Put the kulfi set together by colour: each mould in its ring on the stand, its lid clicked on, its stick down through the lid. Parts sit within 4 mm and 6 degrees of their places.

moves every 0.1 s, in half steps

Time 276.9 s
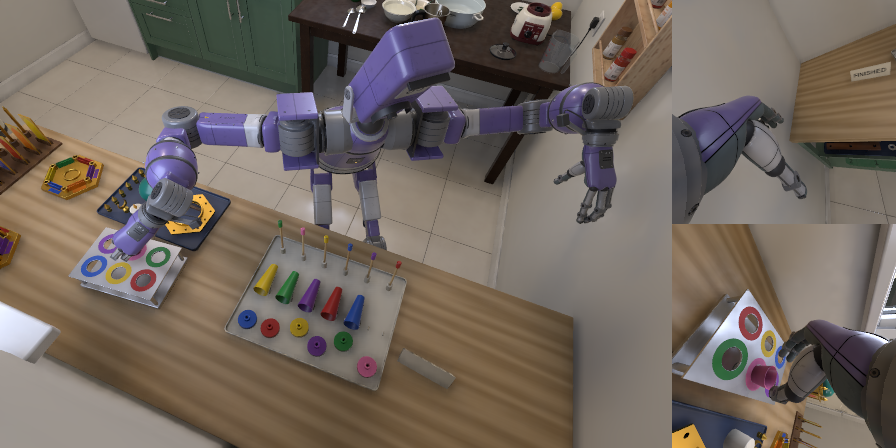C556 R384701370447576538453511413050t515514624i524579625m507580626r490540566e405672445 L652662387500600500484500599096t515512623i521394624m504394625r487393622e656664465

R584480475509476473500
R593494475509474473500e497498466
R597498474509474473500e501498465
R596502472509474471500e502494460
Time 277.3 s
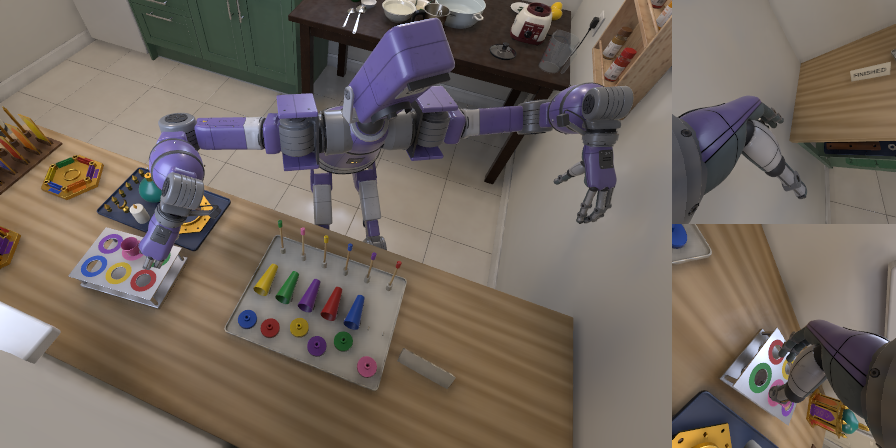C556 R405700364456583534474524407050t515514624i524579625m507580626r490540566e405672438 L652662387500600500484500599096t515512623i521394624m504394625r487393622e656664465

R594502473509476471500e502490460
R594502473509476473500e503490456
R594502473507474473500
R596502472507474471500
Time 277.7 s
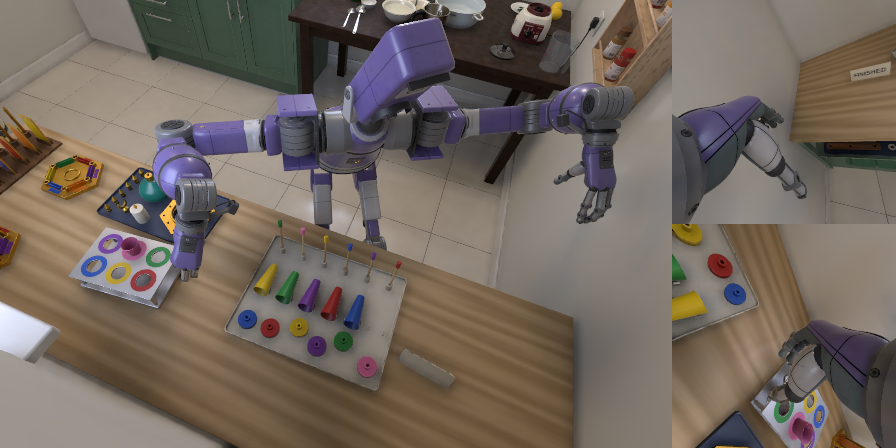C556 R425700358467589532498533406050t515514624i524579625m507580626r490540566e405669429 L652662387500600500484500599096t515512623i521394624m504394625r487393622e656664465

R596502472509476471500
R594502473509476471500
R594502473509474471500
R594502473507474473500
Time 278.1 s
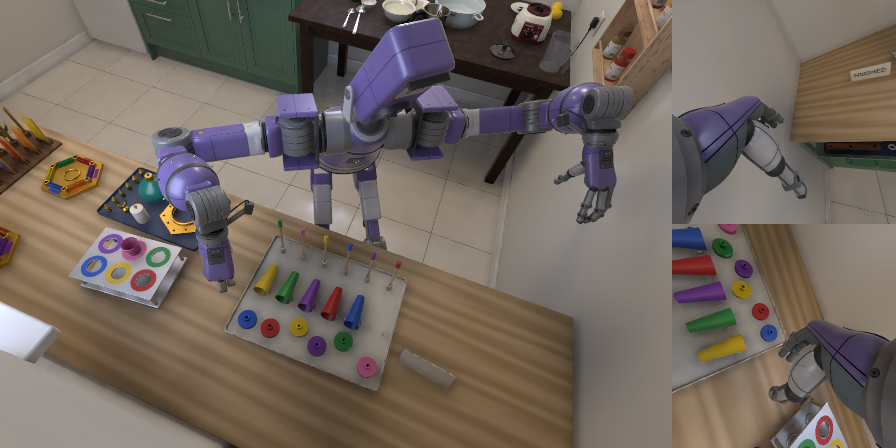C556 R446701353480592533523538410050t515514624i524579625m507580626r490540566e408666418 L652662387500600500484500599096t515512623i521394624m504394625r487393622e656664465

R596502472507474473500
R594502473509476471500e519484449 Le500498500
R594504473509476471500e523484448
R594502471507474471500e527488445
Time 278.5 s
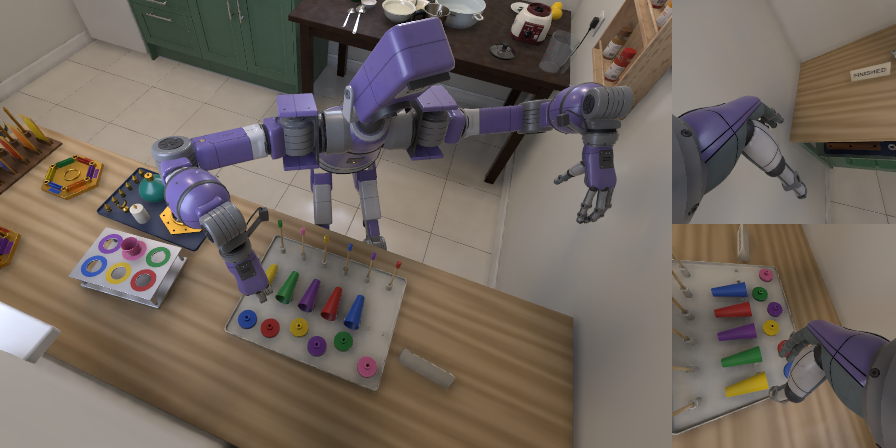C556 R468701347492593537547536419050t515514624i524579625m507580626r490540566e413663406 L652662387500600500484500599096t515512623i521394624m504394625r487393622e656664465

R592504471507474473500e531494444
R594504473507476473500
R594504473507476471500
R592504473507476471500
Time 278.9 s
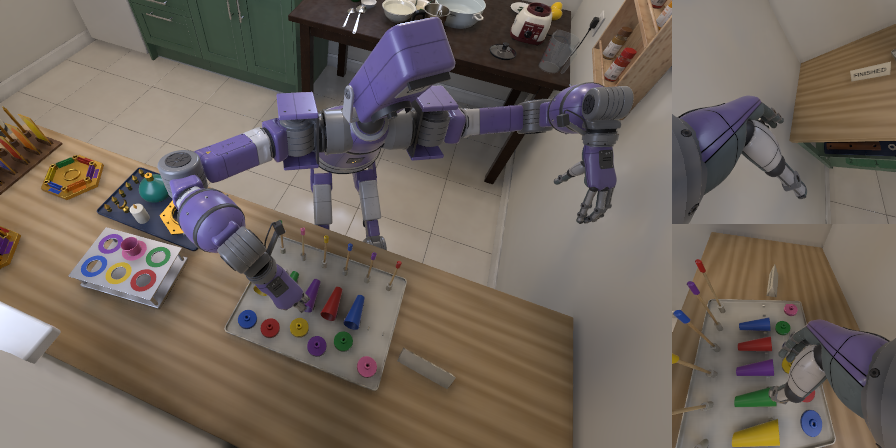C556 R488702341504591542568529432050t515514624i524579625m507580626r490540566e420663394 L652662387500600500484500599096t515512623i521394624m504394625r487393622e656664465

R594504471509474473500
R596504470509474473500e556508439
R596504472507476471500
R592508473507476471500
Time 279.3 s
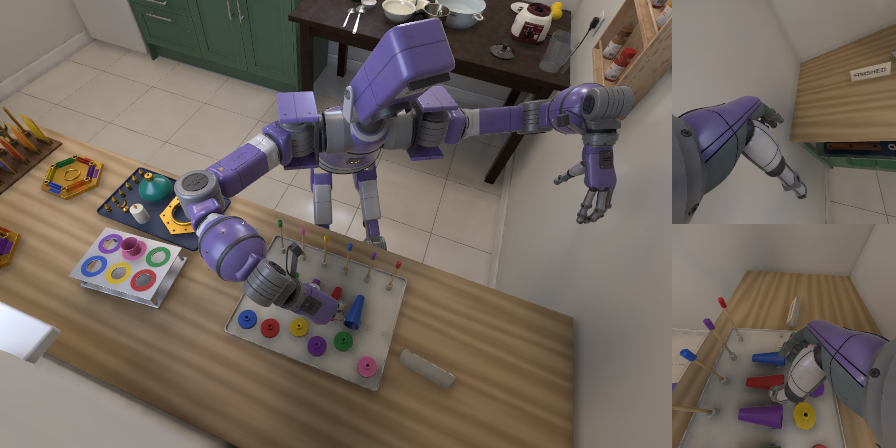C556 R509702336513586549584517448050t515514624i524579625m507580626r490540566e432665381 L652662387500600500484500599096t515512623i521394624m504394625r487393622e656664465

R590516474507474473500
R577532477507476473500
R559546482506480476500
R534554489505484482500
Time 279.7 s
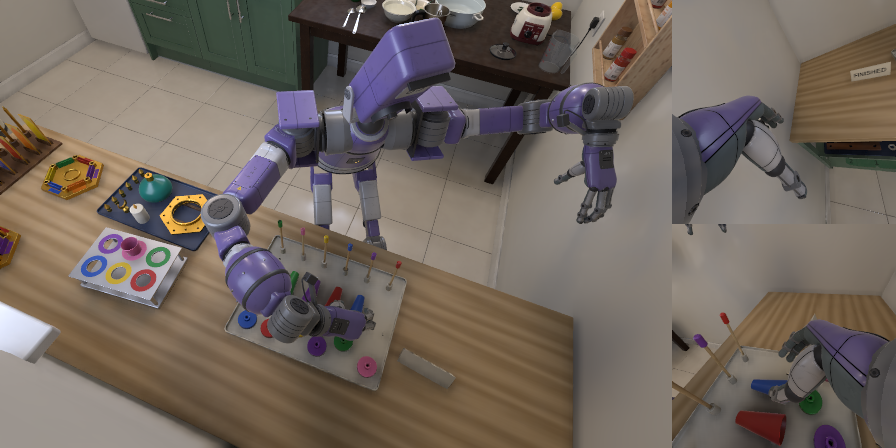C556 R524710331519580557593503464050t515514624i524579625m507580626r490540566e447673371 L652662387500600500484500599096t515512623i521394624m504394625r487393622e656664465

R514548496503490489500e523528492
R502528499500496494500
R500510500
hold
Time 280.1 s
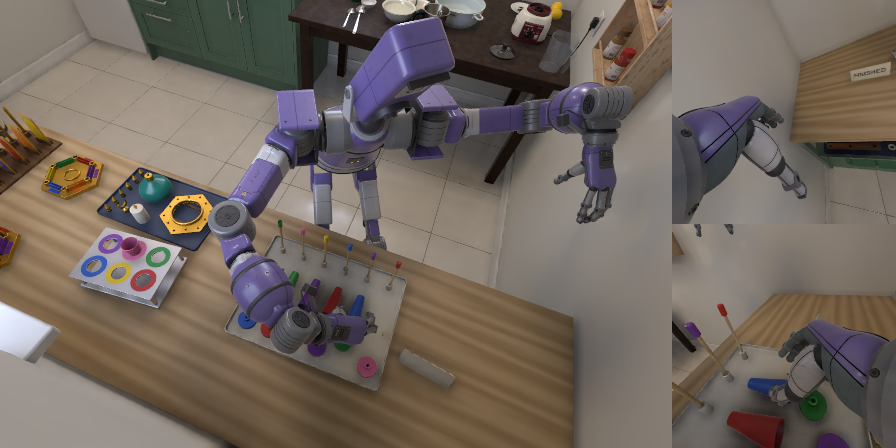C556 R525715331521579558594499467050t515514624i524579625m507580626r490540566e450678370 L652662387500600500484500599096t515512623i521394624m504394625r487393622e656664465

hold
R498518501501500502500t500501500i499499500m499499500
R498538501t500506500i499497500m499497499r500500499
R498554501t500501500i500499500m500499500r500501500
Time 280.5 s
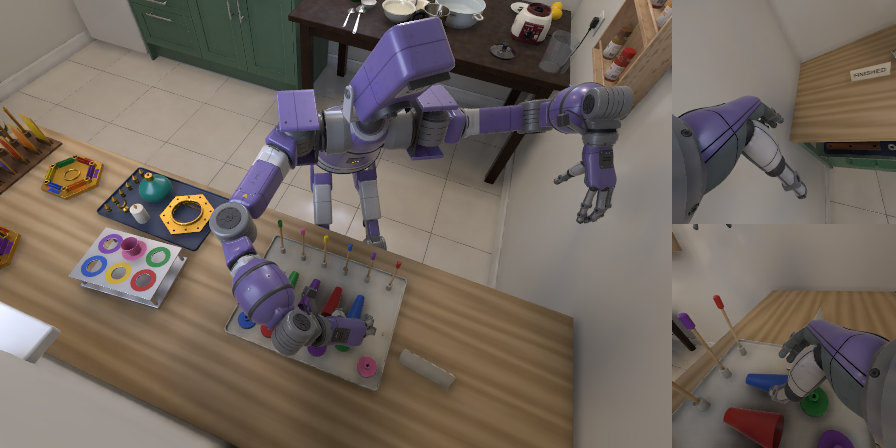C556 R525720331520579558594500467046t515517624i523578625m506578625r490540566e451679370 L652662387500600500484500599096t515512623i521394624m504394625r487393622e656664465

R499556498r500500501
R500550500r500500501
R500536500
R500518500
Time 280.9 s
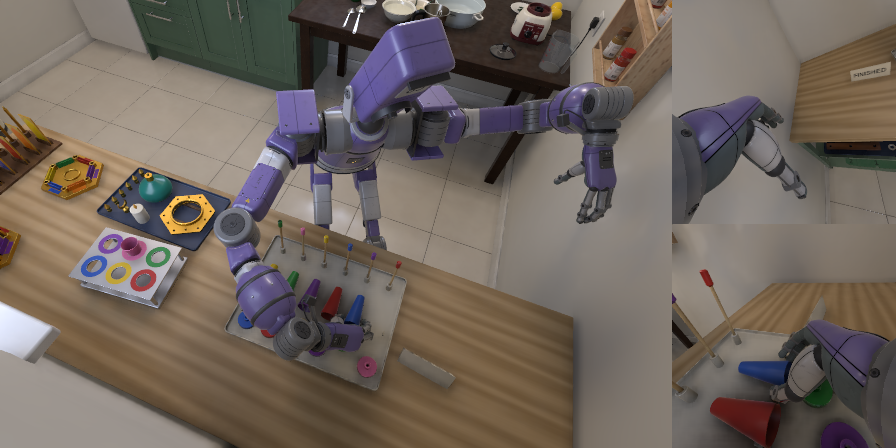C556 R525729331520579558594500467048t515515624i524578625m507578625r490540567e452685370 L652662387500600500484500599096t515512623i521394624m504394625r487393622e656664465

hold
R500500500
hold
Rt500503500i500497500m500497500
Rt500505500i500495500m500495500
Ri500495500m500495500
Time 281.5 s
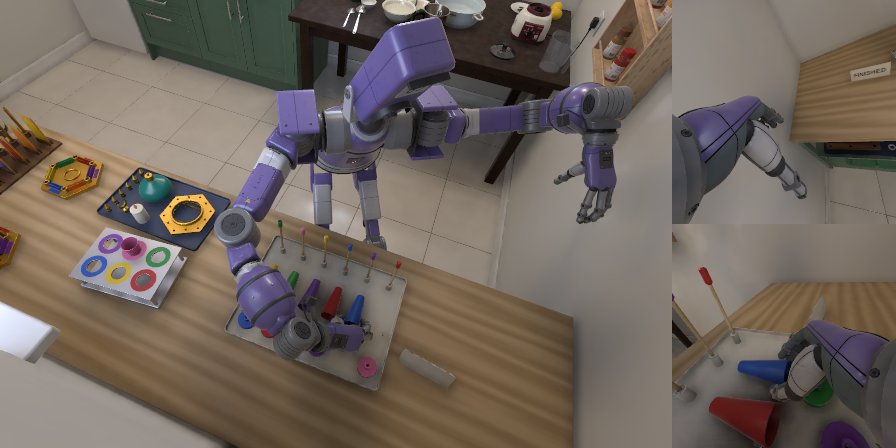C556 R525730331520579558594500467041t515518624i524575625m507575625r490540567e452685370 L652662387500600500484500599096t515512623i521394624m504394625r487393622e656664465

Rt500504500i500495500m500495500
Rt500504500i500495500m500495500
Rt500500501i500495500m500497500
Rt500499500i500495500m500500499
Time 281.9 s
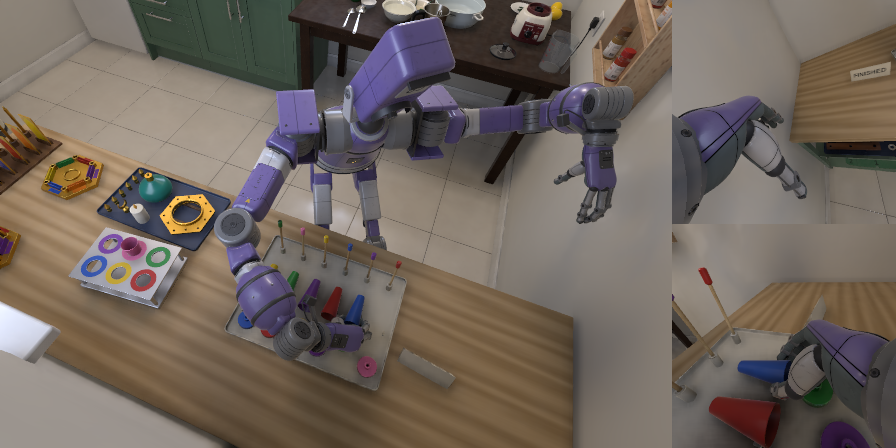C556 R525730331520579558594500467037t515519625i524570626m507572626r490540567e452685370 L652662387500600500484500599096t515512623i521394624m504394625r487393622e656664465

Rt500504499i499499499m500498499r500500499
Rt501510498i499498499m500496499r500500498
Rt501516497i499496499m499493498r500500497
Rr500500497
Rt501513498i499494499m499492498r500500497
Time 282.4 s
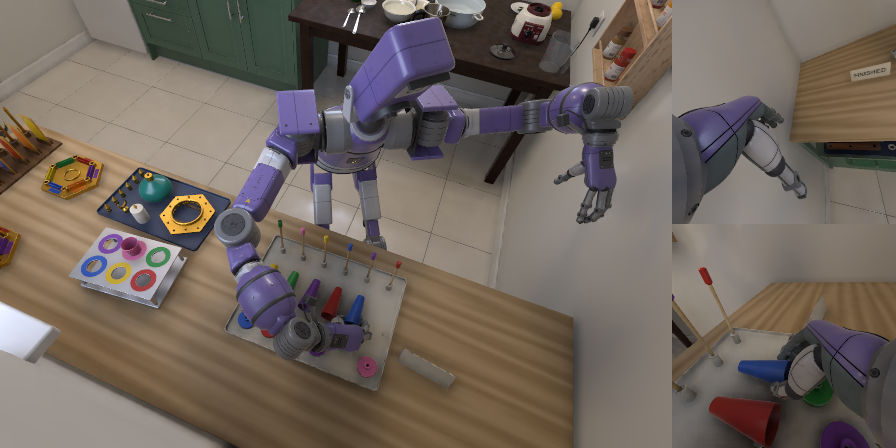C556 R525730331520579558594500467034t515521624i524570625m506571625r490540563e452685370 L652662387500600500484500599096t515512623i521394624m504394625r487393622e656664465

Ri499493499m500492498r500500497
Rr500500497
Ri500494499r500500497
R500502500
Rm500493498r500501497
hold
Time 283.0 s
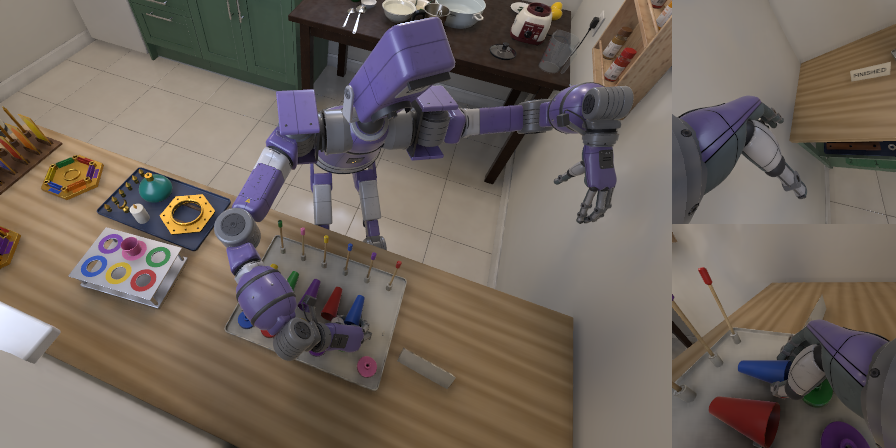C556 R525730331520579558594500467034t515521624i524569626m506571625r490541558e452685370 L652662387500600500484500599096t515512623i521394624m504394625r487393622e656664465

hold
R500474500500502500500r500501498e492480500
R500446500501502502500
R500418500499504502500
